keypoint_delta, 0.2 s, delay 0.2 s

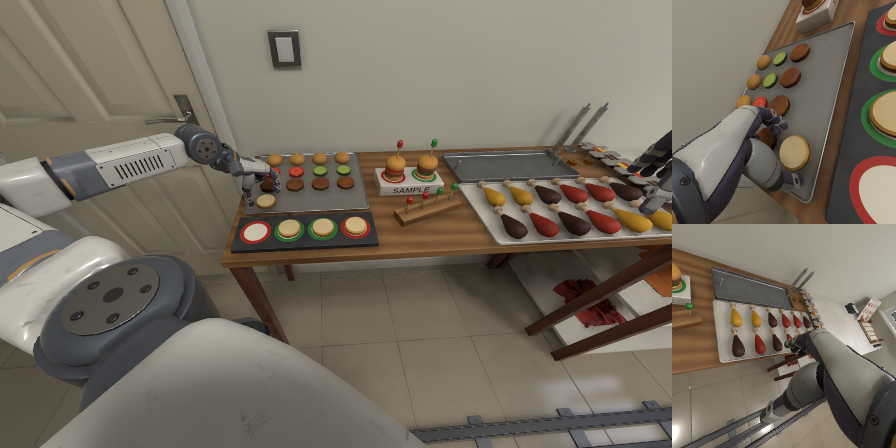R 461 211 277, 0 100 0, 61 0 79, 96, tips 15 -12 123, 21 106 124, 4 106 125, -13 107 122, -28 104 102. L -212 437 526, 0 100 0, -66 0 -75, 72, tips 15 -3 124, 24 -90 125, 7 -90 125, -10 -40 66, -22 -39 59. Base. Head 38 47. Camera 475, 0 73 68, 100 0 0

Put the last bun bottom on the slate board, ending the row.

R500500500 L500515499508501510491501491t500494500i500506500m500505500r500499499l500500500
